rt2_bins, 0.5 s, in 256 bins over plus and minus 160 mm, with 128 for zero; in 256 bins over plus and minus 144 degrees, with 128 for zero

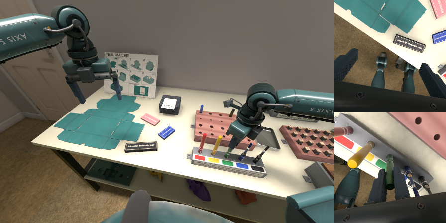R 341 -313 125, 0 0 -100, 43 -90 0, 13. L 506 139 281, 0 0 -100, 0 -100 0, 110. Base. Camera 113 -16 514, 76 -14 -64, -19 -98 0

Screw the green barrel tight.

0 129 127 128 128 128 75 255 128 128 128 128 128 128 0 128 128 128
